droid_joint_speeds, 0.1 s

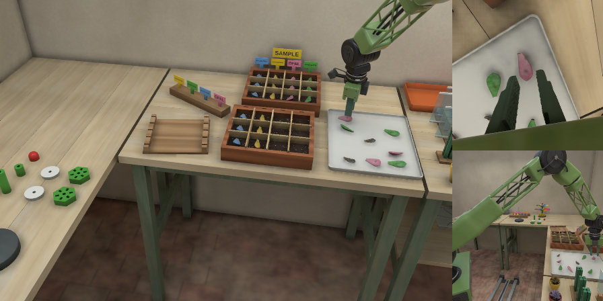R joints 8 49 92 -9 34 -42, 948 -145 36, 8 -10 -99, 65 -75 13, 27. Torso joints 622. Base. Camera -31 787 831, 72 -35 -60, -43 -90 1

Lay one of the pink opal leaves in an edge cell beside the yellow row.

[0.00, 0.08, 0.02, -0.03, -0.11, 0.03, 0.74, 0.001, 0.000, 0.000, 0.00]
